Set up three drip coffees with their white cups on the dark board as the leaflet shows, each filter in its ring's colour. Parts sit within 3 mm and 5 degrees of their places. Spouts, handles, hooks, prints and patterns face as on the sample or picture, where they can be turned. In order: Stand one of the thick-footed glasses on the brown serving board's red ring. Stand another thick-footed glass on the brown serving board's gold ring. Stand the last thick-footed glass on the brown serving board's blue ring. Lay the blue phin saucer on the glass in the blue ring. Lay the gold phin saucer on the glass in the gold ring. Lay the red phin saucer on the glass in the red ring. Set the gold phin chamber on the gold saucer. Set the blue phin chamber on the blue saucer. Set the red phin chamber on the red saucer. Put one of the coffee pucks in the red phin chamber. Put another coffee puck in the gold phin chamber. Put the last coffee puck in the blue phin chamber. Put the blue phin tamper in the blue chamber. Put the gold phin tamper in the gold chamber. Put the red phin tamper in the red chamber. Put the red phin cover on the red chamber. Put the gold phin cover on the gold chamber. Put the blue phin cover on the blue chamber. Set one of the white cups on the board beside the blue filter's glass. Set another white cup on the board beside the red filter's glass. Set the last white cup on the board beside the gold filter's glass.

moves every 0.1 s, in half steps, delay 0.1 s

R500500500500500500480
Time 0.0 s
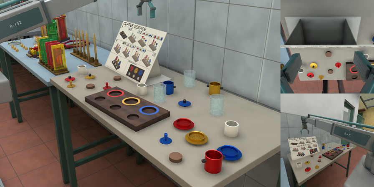C524 R508569657500600500559500419096e489518642

R497496492
R494490477
R488494449
R480504417
R474520394
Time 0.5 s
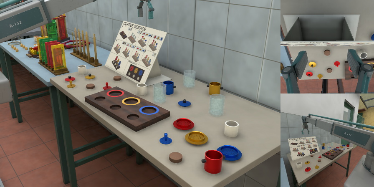C524 R507568654500600500559500419077e488517639

R471534380
R470544376
R470550376
R471554377
R471556377
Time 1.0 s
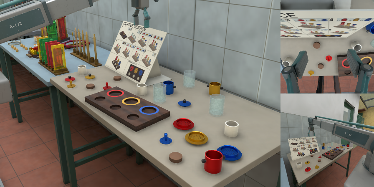C524 R501575629500600500559500419076e481523617

R472558379
R472560379
R471558380
R473554384
R476548401
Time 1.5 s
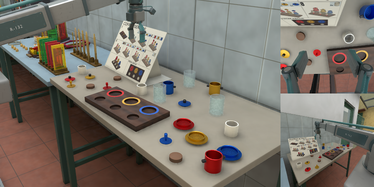C524 R496586607500600500559500419076e474534595

R480540425
R489528454
R494514477
hold
hold
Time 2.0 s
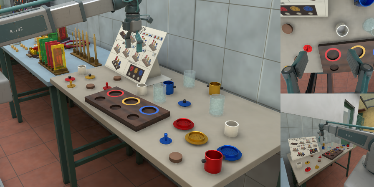C524 R492593593500600500559500419076e470540582

hold
R517504491
R536508482
R572516475
R599526473
R620534477
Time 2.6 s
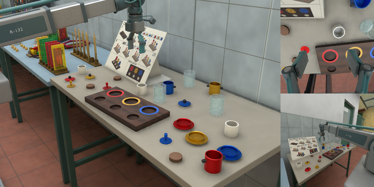C524 R495594591500600500559500419076e474541580

R630542484
R633546495
R633550503
R632550513
R632552522
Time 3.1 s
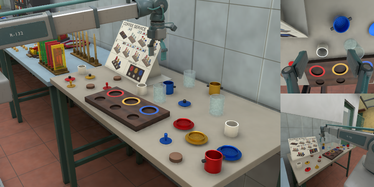C524 R522603588500600500559500419076e498548579

R629552530
R628550540
R620550549
R610546556
R584542551
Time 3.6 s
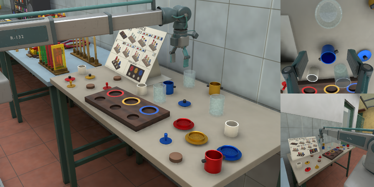C524 R547613594500600500559500419076e524557585

R557534541
R532522525
hold
hold
hold
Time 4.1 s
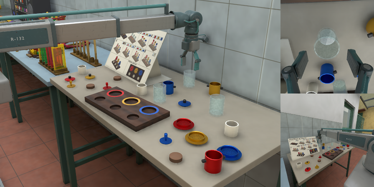C524 R559619601500600500559500419076e536562592

hold
R500516500
R500534500
R499550501
R499554501
R499546501
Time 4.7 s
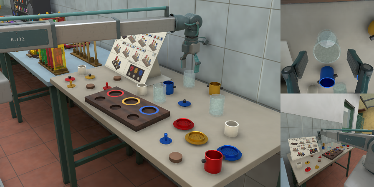C524 R559623601500600500559500419076e536566593

R500532500500500500473
R500520500
R500512500
hold
hold
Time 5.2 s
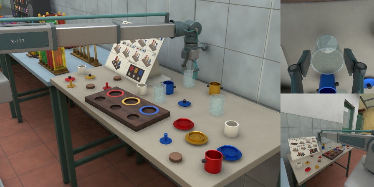C524 R559630602500600500559500419058e536572593

hold
hold
R500488500500500500490
R496470499
R481440493
R463420486
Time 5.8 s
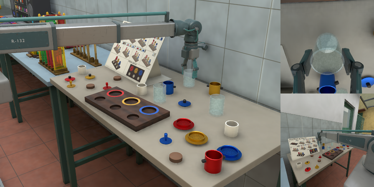C524 R559628602500600500559500419057e536571593

R435414476
R409420468
R389438459
R378452457
R372470454
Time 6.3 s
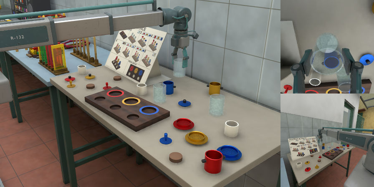C524 R544613596500600500559500419057e523557588

R369480454
R368488453
R368496453
R368502453
R368508453
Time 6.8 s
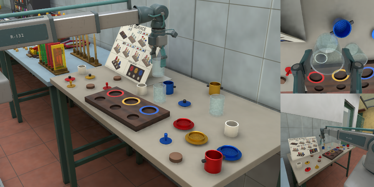C524 R518609587500600500559500419057e497554579

R368512453
R368514453
R368518453
R370522453
R375528454
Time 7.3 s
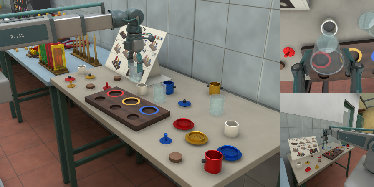C524 R491612577500600500559500419057e470556569

R383532457
R409534468
R437532478
R466524489
hold
